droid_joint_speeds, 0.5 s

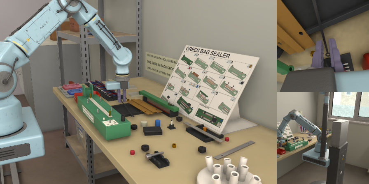R joints -32 49 -23 98 16 45 83, 579 149 26, 0 -1 -100, -98 20 0, 12. Torso joints 457. Base. Camera 79 -977 417, 44 85 -28, 89 -46 0

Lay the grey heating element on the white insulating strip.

[0.00, 0.01, 0.00, 0.01, 0.01, -0.01, 0.00, 1.00, 0.000, 0.000, 0.000, 0.000]
